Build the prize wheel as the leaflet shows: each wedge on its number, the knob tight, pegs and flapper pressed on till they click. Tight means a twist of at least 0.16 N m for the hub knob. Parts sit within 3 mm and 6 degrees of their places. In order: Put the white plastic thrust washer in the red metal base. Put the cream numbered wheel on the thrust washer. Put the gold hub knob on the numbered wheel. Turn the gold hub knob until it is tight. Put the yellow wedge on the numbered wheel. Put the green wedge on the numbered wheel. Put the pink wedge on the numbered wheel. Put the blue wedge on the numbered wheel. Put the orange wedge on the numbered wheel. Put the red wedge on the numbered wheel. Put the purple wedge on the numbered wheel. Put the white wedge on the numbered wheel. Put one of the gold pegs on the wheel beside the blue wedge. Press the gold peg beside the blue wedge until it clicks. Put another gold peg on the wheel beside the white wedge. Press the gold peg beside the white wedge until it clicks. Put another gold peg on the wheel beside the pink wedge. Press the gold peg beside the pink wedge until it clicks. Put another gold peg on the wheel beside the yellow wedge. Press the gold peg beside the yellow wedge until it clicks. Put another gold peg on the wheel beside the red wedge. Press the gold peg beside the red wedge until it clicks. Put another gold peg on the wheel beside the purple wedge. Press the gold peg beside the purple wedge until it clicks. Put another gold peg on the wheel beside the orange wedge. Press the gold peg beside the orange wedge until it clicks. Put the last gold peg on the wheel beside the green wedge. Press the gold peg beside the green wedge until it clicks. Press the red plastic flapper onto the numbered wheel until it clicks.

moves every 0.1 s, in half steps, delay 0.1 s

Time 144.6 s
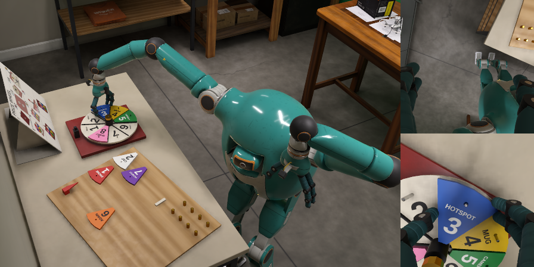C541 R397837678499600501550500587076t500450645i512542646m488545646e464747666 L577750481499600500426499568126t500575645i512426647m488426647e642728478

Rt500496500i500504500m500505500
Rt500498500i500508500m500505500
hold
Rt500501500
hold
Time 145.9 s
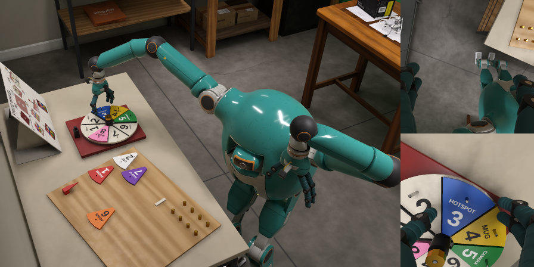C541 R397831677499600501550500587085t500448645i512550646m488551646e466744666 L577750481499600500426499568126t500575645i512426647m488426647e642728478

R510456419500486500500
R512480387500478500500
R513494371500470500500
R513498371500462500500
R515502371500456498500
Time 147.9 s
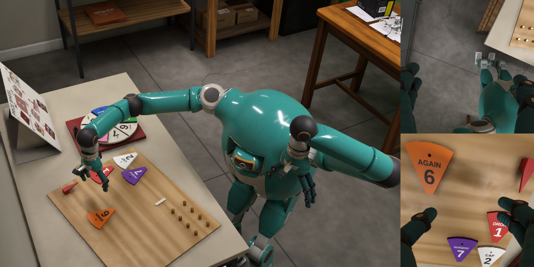C541 R412825546500600500416499555086t500448645i512551646m488551646e443782616 L577750481499600500426499568126t500575645i512426647m488426647e642728478

R514534399500462500500
R510552427500470500500
R504552462498480500500
R499538488498488500500
R498520500
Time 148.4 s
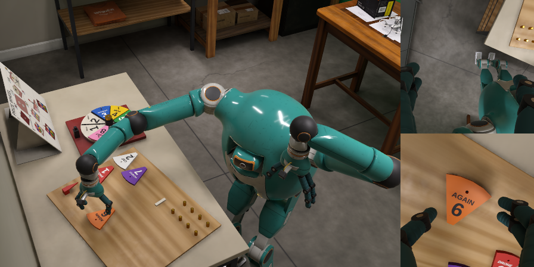C541 R415835526500600501404500529086t500448645i512551646m488551646e448786592 L577750481499600500426499568126t500575645i512426647m488426647e642728478

hold
hold
R502506502498500502500
R502514502
R500524502498500502500
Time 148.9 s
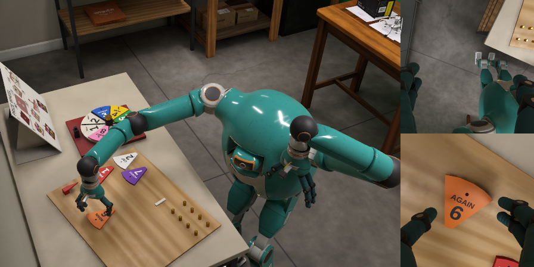C541 R415837526499600500404499528086t500448645i512551646m488551646e448787593 L577750481499600500426499568126t500575645i512426647m488426647e642728478

R500534500496500502500e501510510
R500538500e500512508
R500536500
R502532500
R500516498
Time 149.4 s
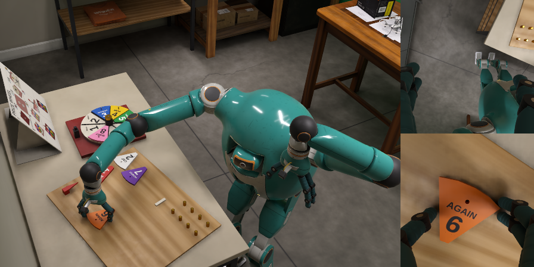C541 R415846526498600498404499528086t500448645i512551646m488551646e448791595 L577750481499600500426499568126t500575645i512426647m488426647e642728478

R500514500
hold
R500514500
Rt500501501
Rt500505501i500495501m500494501
Ri500494500
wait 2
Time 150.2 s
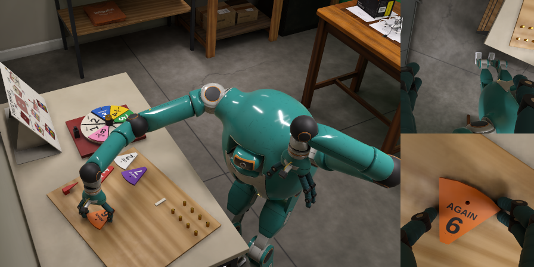C541 R415846526498600498404499528084t500448645i512548646m488550646e448791595 L577750481499600500426499568126t500575645i512426647m488426647e642728478

Rt500505500i500495500
Ri500495500
Rt500501500i500495500m500499500
Ri500495500
Ri500495500
Ri500495500
Ri500495500
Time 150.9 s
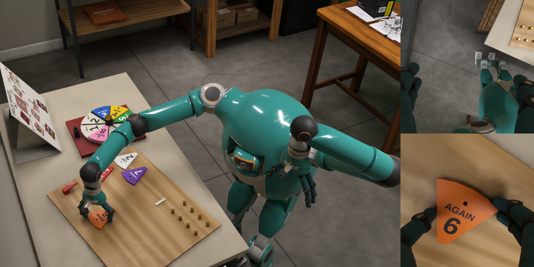C541 R415846526498600498404499528081t500448645i512542646m488550646e448791595 L577750481499600500426499568126t500575645i512426647m488426647e642728478

Ri500495500
Rt500503500i500499500m500499500
Rt500507501i500497501m500496501
Rt500510500i500495500m500493500
Rt500512501i500492500m500491501
hold
Rt500512500i500491499m500493500
Rm500493500
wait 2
R498504502i500492500
R498492502t500510500i500493500
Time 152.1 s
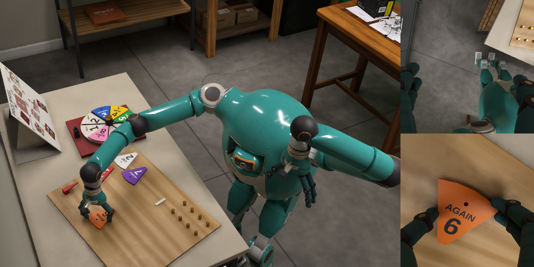C541 R415846526498600498404499528075t500451645i512540646m488546646e448791595 L577750481499600500426499568126t500575645i512426647m488426647e642728478

R500466502500498502500t500509500m500495500
R504438504500490502500t500507500m500497500
R511426515500474500500
R520430529500458500500
R529442544500440500500
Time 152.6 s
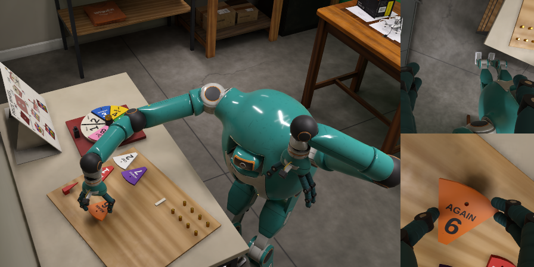C541 R417833528498600498401498515075t500452645i512541647m488546646e447787597 L577750481499600500426499568126t500575645i512426647m488426647e642728478

R535456554500428498500
R542470562502422498500e488480575
R546480566502420498500
R546490570502420498500
R546496570500420498500
